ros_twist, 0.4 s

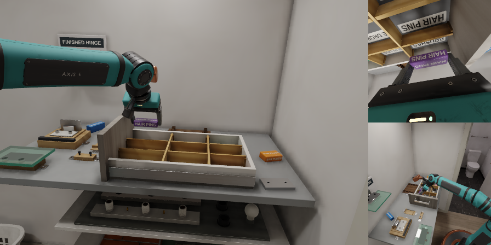R 618 -249 136, 55 3 -84, -4 100 0, 85. Base. Camera -139 -471 398, 94 11 -32, 13 -99 3

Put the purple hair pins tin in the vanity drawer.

twist: {linear: {x: -0.049, y: -0.007, z: -0.068}, angular: {x: 0.00, y: 0.00, z: 0.00}}
gripper: {position: 0.083}
cmd_vel: {linear: {x: 0.000, y: 0.000}, angular: {z: 0.000}}
